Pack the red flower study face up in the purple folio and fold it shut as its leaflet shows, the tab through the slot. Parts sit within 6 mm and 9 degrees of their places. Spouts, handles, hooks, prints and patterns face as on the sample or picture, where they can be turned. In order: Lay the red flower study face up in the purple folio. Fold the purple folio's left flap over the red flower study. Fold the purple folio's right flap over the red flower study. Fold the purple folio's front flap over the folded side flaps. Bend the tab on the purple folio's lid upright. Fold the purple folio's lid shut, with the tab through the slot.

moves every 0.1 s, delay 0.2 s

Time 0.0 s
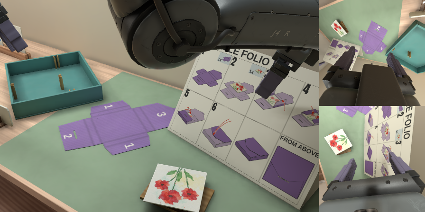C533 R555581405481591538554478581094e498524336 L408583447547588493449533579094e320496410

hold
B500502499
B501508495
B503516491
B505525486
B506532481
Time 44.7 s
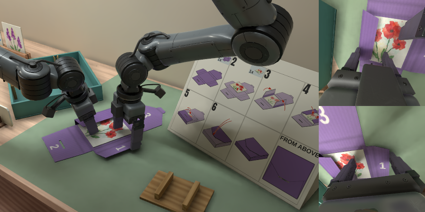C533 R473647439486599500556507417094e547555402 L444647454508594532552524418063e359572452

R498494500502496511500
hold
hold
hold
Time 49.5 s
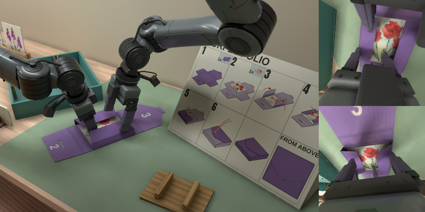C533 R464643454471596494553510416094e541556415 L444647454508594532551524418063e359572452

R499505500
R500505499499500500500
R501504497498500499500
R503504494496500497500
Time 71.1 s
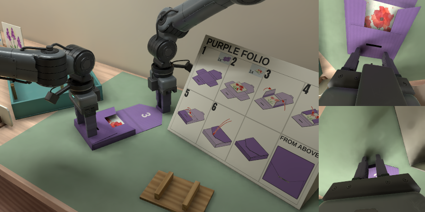C533 R500650481504600501545499410024e545538441 L444645445500600500554500416064e362574424

R494495497483496501500
R493495497487492505500
R493495497493489508500
R494496497498490512500
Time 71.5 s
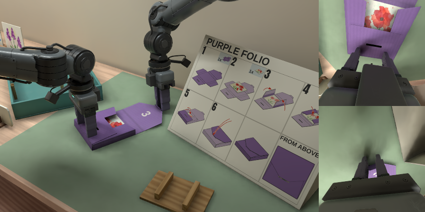C533 R500648480507597478549477416024e534538452 L444645445500600500554500416064e362574424

R494496497501494516500
R493493496503500518500
R493491495503504517500e526494480
R495494495501503511500
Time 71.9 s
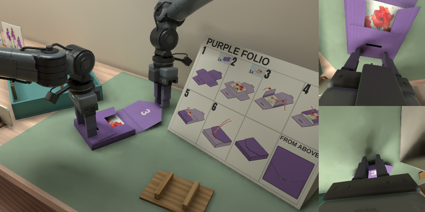C533 R499646480492597477561487422024e541536447 L444645445500600500554500416064e362574424

hold
hold
hold
R493494495498502506500
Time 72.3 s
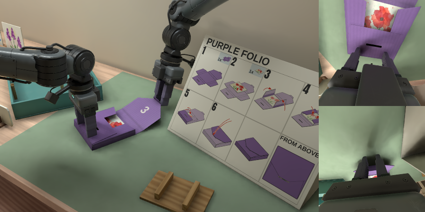C533 R498644480479595479559496419024e545535444 L444645445500600500554500416064e362574424

R489488492497504511500
R487486489498504509500
R485488488498503505500
R482493488
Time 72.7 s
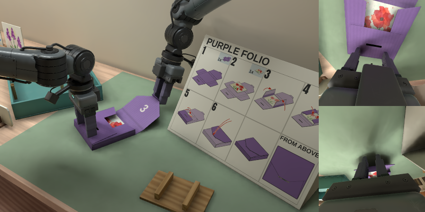C533 R495640478469593478556499417024e549534440 L444645445500600500554500416064e362574424

R480499487
R480506486
R478514484
R478519484
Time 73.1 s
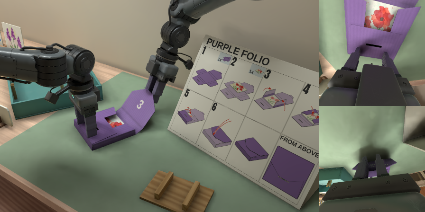C533 R488637473466591478554500416024e549536438 L444645445500600500554500416064e362574424

R485515490
R491506494
R491498493
R488493492
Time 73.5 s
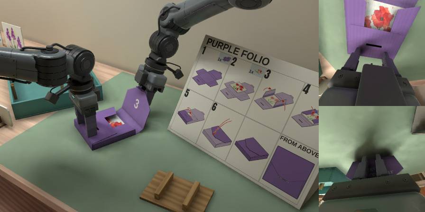C533 R480644468466591478554500416024e546540438 L444645445500600500554500416064e362574424

R486492490
R485495489
R484498489
R485502490
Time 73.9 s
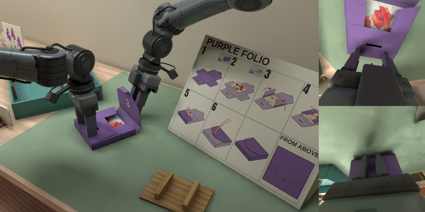C533 R476641465466591478554500416024e546540437 L444645445500600500554500416064e362574424

R486505491
R491506493
R496506497501500499500
R500505499504500494500
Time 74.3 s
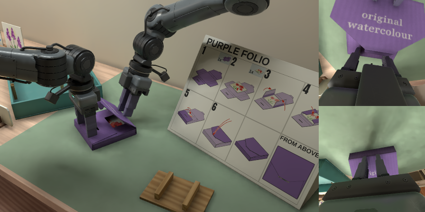C533 R469642461466591478554500416024e544543437 L444645445500600500554500416064e362574424

R502503501507500489500
R505503502508500488500 L498507499
R506504504507500489500 L498506499
R505504503505500491500 L498505499
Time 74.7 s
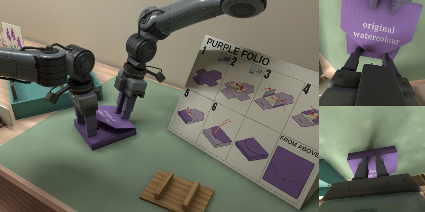C533 R468643460476596484554500416024e542544437 L444645445500600500554500416064e363574424

R503503501504500494500 L497504498
hold
hold
R500502500501500499500
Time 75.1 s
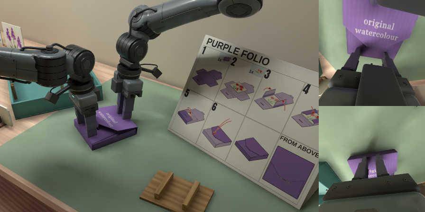C533 R470644461486599491554500416024e541544439 L444645445500600500554500416064e362574424

R500502500501500498500
R500502500501500498500
R500502500501500497500
R500502500502500497500
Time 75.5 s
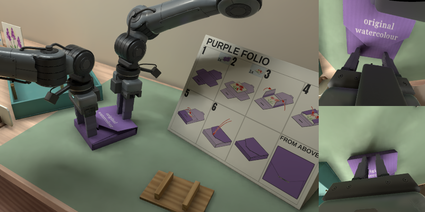C533 R470644461488599492554500416024e540545439 L444645445500600500554500416064e362574424

R500502500502500497500
hold
R500502500501500499500
hold
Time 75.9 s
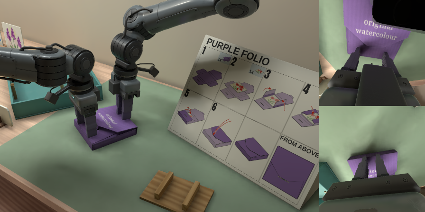C533 R469644461492599494554500416024e539545440 L444645445500600500554500416064e362574424

hold
R499502499501500498500 L499504500
R498502498502500497500 L500503500
R498502498502500497500 L500499500
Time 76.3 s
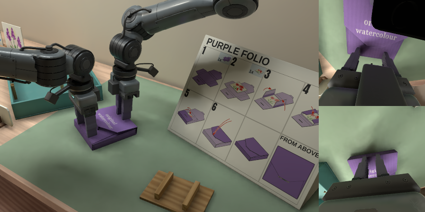C533 R469644461492600495554500416024e539545440 L444645445500600500554500416064e362574424

R499502498502500497500 L500495502
L501492508503500495500
R500502499 L502493515506500490500
R500502499 L502495521508500488500
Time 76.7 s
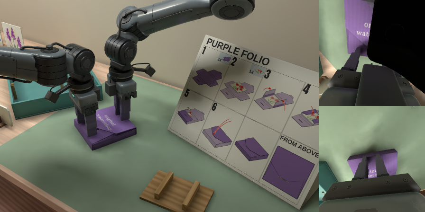C533 R468644461497600498554500416024e537546440 L444644446500600500554500416064e362574426

L503496525508499487500
L503499523508499488500
L502502518507500490500
L501504510504500494500
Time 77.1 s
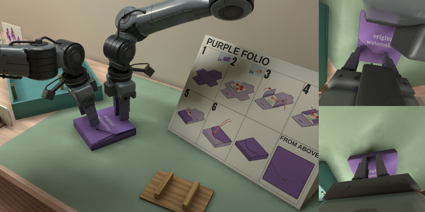C533 R468644460497600498554500416024e537546440 L446641455517598510554499416064e357571415

R501502500500500499500 L500506503
L500507500
R501502500501500499500 L500506500
R501502500501500499500 L500505500
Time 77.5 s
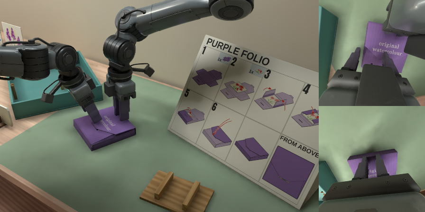C533 R468644460498600498554500416024e536546441 L446643460526595516554500416064e357569407

hold
R500502500500500499500
hold
hold
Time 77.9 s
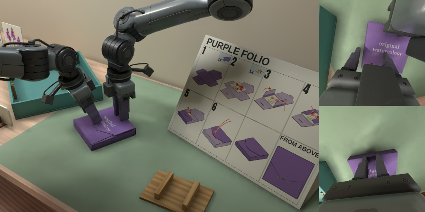C533 R468644460499600499554500416024e536547441 L446643460526595516554499416064e357569407

R501501500 L500501500
L500497500
R501500500 L500493500
R501499500 L499491500
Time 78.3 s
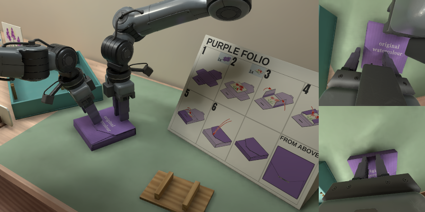C533 R468644460499600499554500416024e536547441 L446643460526595516554499416064e357569407

L499494500
R500499501 L500498500
hold
hold
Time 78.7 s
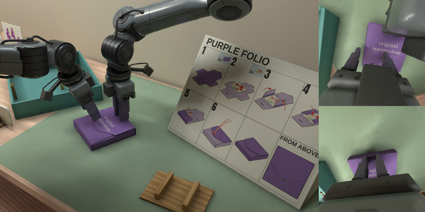C533 R468644460499600499554500416024e536547441 L446640460526595516554500416064e356569408

hold
hold
R500500501
R500500502
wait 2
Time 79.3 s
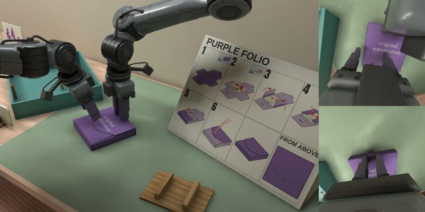C533 R468643460499600499554500416024e536546441 L446640460526595517554500416064e356569408

hold
R500495500 L500495500
R501489500e504494504 L499489500
R503480501 L496480499
R504472500500500500521 L494471498
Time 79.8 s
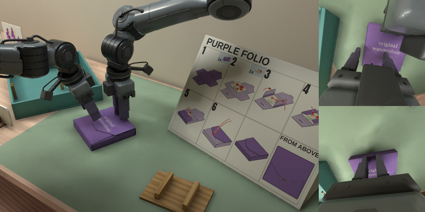C533 R468642461499600499554500416024e536545442 L446639460526595517554500416064e355569409

R505465501e510479514 L490465497
R507462501e510468522 L487463497
R508464502e509465522 L487466497
R508469501e508464520 L487471496
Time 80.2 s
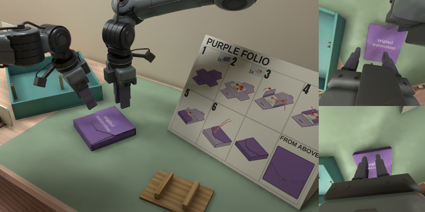C533 R470628461499600500554501416031e541536448 L442625458526595517554500416064e346569421

R508475500e506468516 L488477496
R506480500e504474512 L490482498
R503487499e502481509 L493488498
R502492500e501487506 L495492498
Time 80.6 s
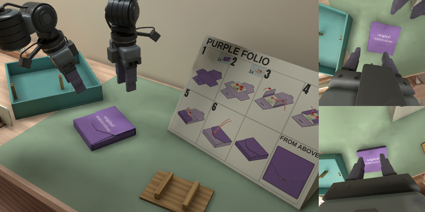C533 R474615461499600500554500416045e544522455 L437613457526595517554500416064e340566448

Re500493503
Le502499505
hold
hold
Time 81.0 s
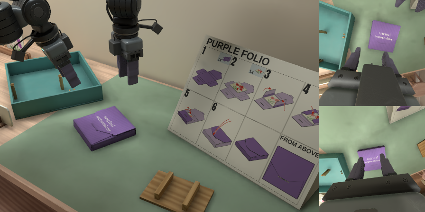C533 R475612461499600500554500416045e544518456 L435610456526595517554500416064e339564454

hold
hold
hold
hold
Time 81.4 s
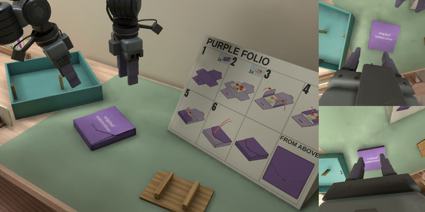C533 R475612461499600500554500416045e544518456 L435610456526595517554500416064e340565454

hold
hold
hold
hold
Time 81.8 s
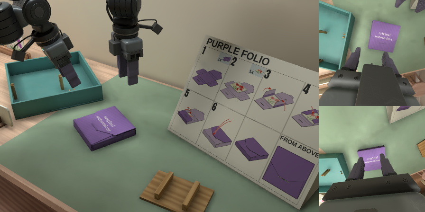C533 R475612461499600500554500416045e544519456 L435610456526595517554500416064e340565454

hold
hold
hold
hold
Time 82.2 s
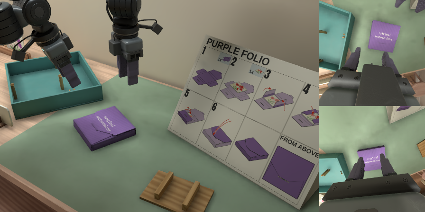C533 R475612461499600500554500416045e544519456 L435610456526595517554500416064e340565454

done
